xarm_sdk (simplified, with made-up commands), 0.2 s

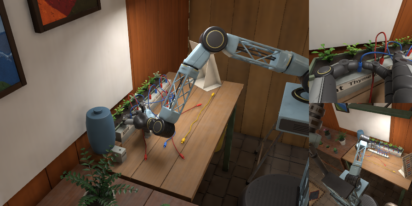R 896 300 902, 90 -39 -18, -39 -92 0, 6, tips 0 -17 157, 30 103 173, 0 12 159, -30 108 170. Base. Camera 168 1403 1750, 40 -76 -51, -90 -44 -3
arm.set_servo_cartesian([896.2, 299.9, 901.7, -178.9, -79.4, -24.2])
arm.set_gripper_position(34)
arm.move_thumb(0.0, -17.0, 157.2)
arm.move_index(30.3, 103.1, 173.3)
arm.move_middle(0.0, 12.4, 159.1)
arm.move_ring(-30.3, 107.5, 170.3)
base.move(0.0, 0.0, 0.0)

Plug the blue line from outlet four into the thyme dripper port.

arm.set_servo_cartesian([896.3, 300.1, 897.9, -179.3, -79.4, -23.8])
arm.set_gripper_position(0)
arm.move_thumb(0.0, -3.7, 149.6)
arm.move_index(30.3, 107.6, 169.8)
arm.move_middle(0.0, -8.2, 146.6)
arm.move_ring(-30.3, 102.4, 173.4)
base.move(0.1, 0.0, 0.0)
